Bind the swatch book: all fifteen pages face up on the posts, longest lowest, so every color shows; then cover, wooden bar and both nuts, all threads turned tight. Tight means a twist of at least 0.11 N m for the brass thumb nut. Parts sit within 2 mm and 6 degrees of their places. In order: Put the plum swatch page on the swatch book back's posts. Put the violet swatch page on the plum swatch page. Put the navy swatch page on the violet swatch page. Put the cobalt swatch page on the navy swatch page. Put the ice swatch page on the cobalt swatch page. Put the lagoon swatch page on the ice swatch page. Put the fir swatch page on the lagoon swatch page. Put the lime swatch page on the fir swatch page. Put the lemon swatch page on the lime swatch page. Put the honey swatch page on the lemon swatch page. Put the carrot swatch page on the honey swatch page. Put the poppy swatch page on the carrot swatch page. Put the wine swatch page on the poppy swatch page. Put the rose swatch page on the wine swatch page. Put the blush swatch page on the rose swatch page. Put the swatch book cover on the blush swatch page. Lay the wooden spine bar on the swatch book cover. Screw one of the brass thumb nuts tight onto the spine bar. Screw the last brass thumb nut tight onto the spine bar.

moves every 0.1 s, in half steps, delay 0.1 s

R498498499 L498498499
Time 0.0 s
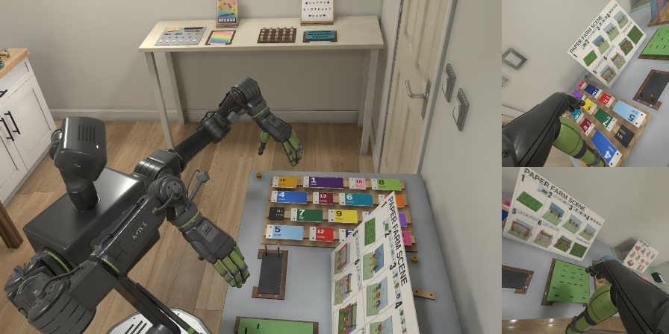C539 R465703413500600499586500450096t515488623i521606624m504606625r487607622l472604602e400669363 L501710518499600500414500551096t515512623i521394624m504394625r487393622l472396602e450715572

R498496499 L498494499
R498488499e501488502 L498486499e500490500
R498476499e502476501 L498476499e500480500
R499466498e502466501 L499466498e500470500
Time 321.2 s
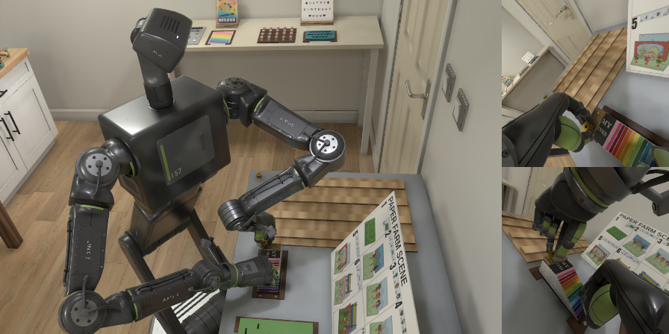C539 R488758444527593527590466529000t521544580i518546624m506544574r490540566l478538560e391703386 L488752471500600500435500424011t516467624i524444625m506438625r491459558l479458552e533677480

L496498501499584498500
L497498503499556498500r500498499
L497498503500528500500t499488496i499506498
Lt499491497i499504499m500507497
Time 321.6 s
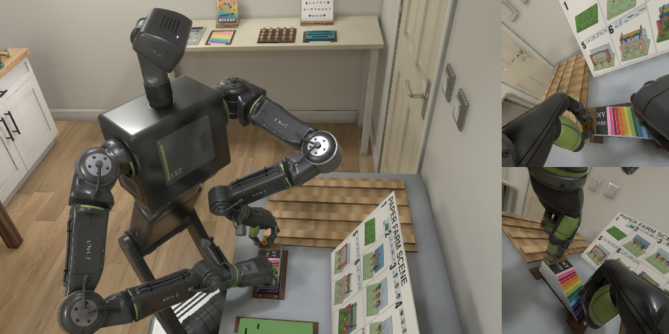C539 R488758444527593527590466529000t521544580i518546624m506544574r490540566l478538560e391703386 L487752471500600500405500469011t515467624i524444625m506438625r490458556l478458551e528673474

hold
Lt499490497
Lt499492498i499503499m500505498
Lt500497499i500501499m500502499
Lt500501500i500499500m500499500
Lt500503500i500497500m500497500
Lt500505500i500496500m500495500
Lt500504500
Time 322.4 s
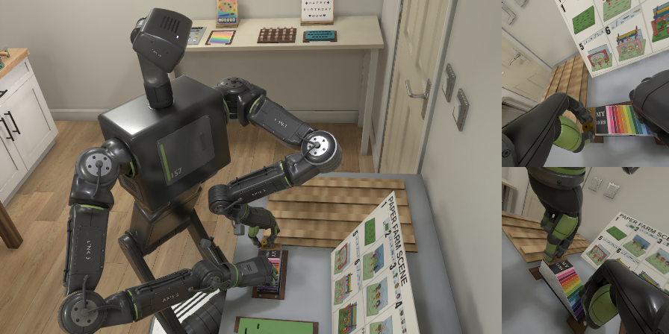C539 R488758444527593527590466529000t521544580i518546624m506544574r490540566l478538560e391703386 L487752471500600500404500470016t515469624i524441625m507436625r490457556l478458551e528673474

Lt500501500i500498500m500498500
Lm500501500
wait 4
Li499501499
hold
hold
Li500501500
hold
hold
L501500502500454500500
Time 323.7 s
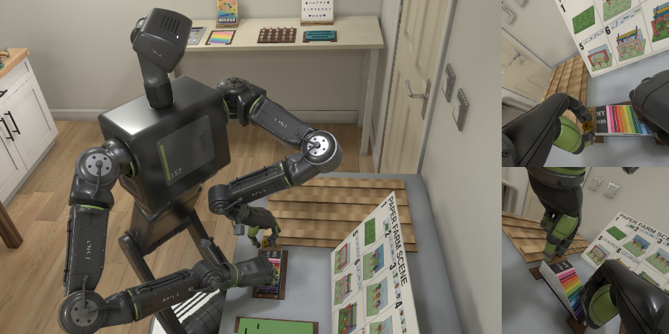C539 R488758444527593527590466529000t521544580i518546624m506544574r490540566l478538560e391703386 L487752471500600500404500470021t515472624i524438625m507434625r490457556l478458551e528673474

L503502503500406500500
L504502505500388500500i500501500
L501500504498396501500e529520541
L501500502498436501500i500501500
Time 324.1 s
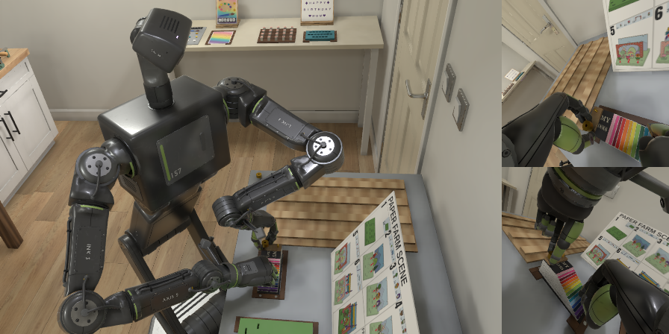C539 R488758444527593527590466529000t521544580i518546624m506544574r490540566l478538560e391703386 L487752471500600500434500425021t515472624i524438625m507434625r490457556l478458551e532678479

L499500502501478502500
L499498502
hold
hold
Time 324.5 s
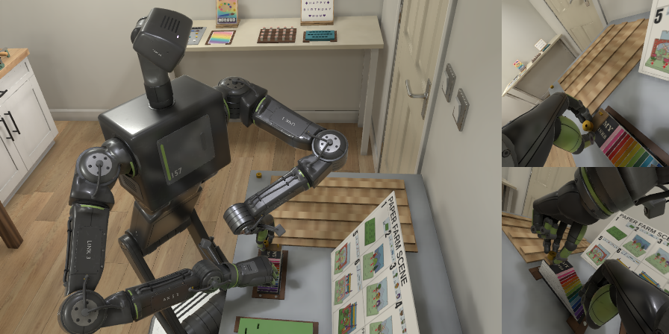C539 R488758444527593527590466529000t521544580i518546624m506544574r490540566l478538560e391703386 L488752471500600501459500409021t515472624i524438625m507434625r490457556l478458551e534679483

R501504502
R501510502
R499512502
R499512502
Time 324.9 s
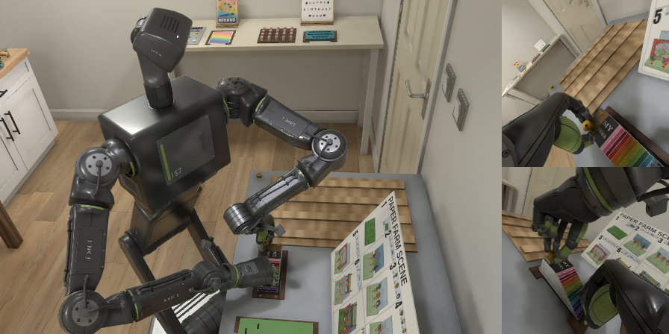C539 R488760444527593527590466529000t521544580i518546624m506544574r490540566l478538560e391704386 L488752471500600501459500409021t515472624i524438625m507434625r490457556l478458551e534679483

R499512502
R499512502
R498514501
R498518501
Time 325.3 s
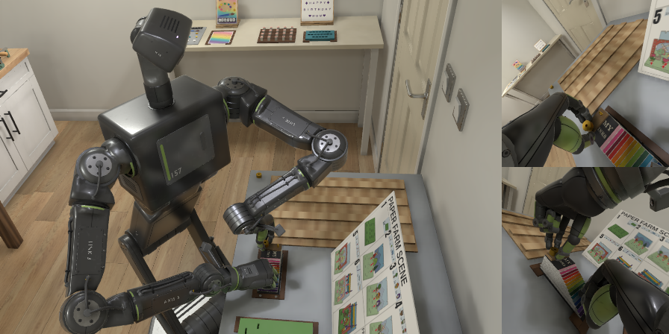C539 R488762444527592527589465529000t521544580i518545624m506544574r490540566l478538560e391705387 L488752471500600500459500409021t515472624i524438625m507434625r490457556l478458551e534679483

Ri499505502
hold
Ri499503501 Li500502499
Ri499504501
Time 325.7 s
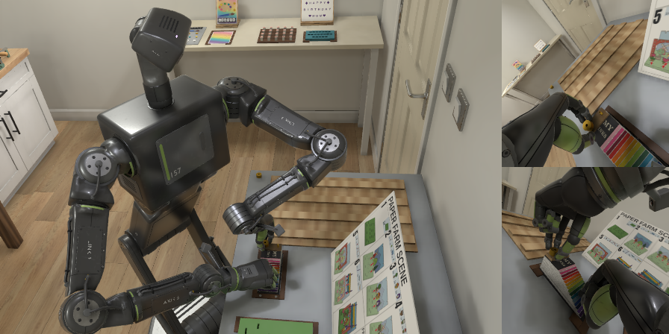C539 R488762444528592528589464529000t521544580i518545624m506544574r490540566l478538560e391704387 L487752471500600501459500409021t515472624i524438625m507434625r490457556l478458551e534679483

hold
R498520501 Lt500495500i499500500m500505500r500502510l501503509
Ri499503501 Li499499500
R496520501 Lm500505500
Ri499504501 Lt500496500i500499500m500500499
Ri499505502 Lt500495499i500502500m499504499
